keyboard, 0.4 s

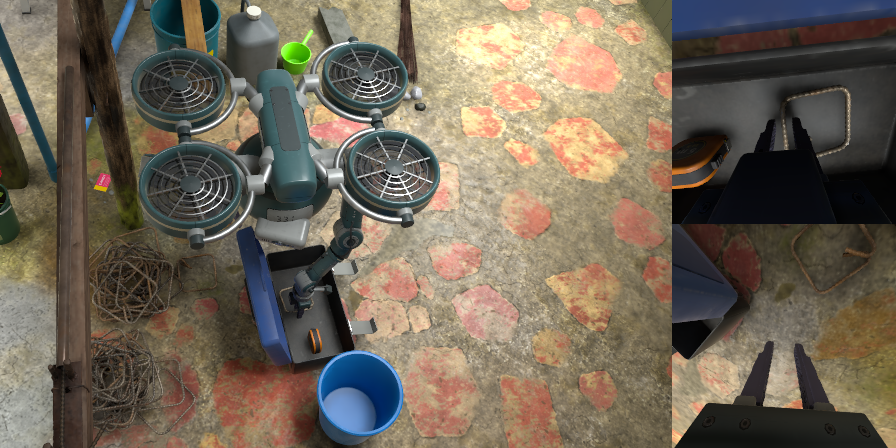R -66 1962 1233, 25 97 -5, -83 24 50, 30. L 170 2120 995, -1 100 2, -26 -2 97, 24. Camera 2140, 12 84 54, 99 -14 0

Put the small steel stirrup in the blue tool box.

L> r37 w1
